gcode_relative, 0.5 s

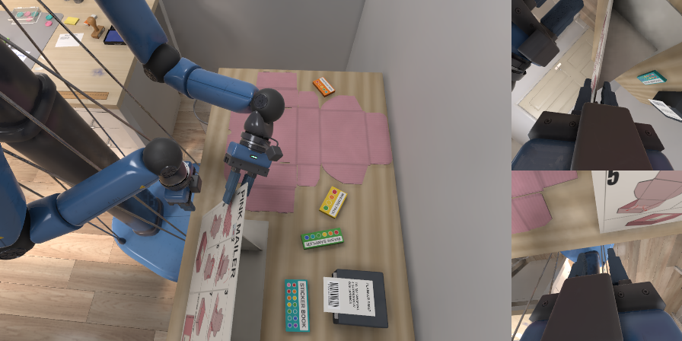R 225 -150 853, 0 0 -100, -8 -100 0, 40. L 349 -190 941, -38 -79 -49, 85 -9 -52, 22. Base. Camera 430 -447 1591, -4 45 -89, 100 -1 -5

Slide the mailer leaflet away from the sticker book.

T2 G91 G1 X-0.5 Y-5.4 Z0.3 A0.0 B0.0 C0.0 S0.0
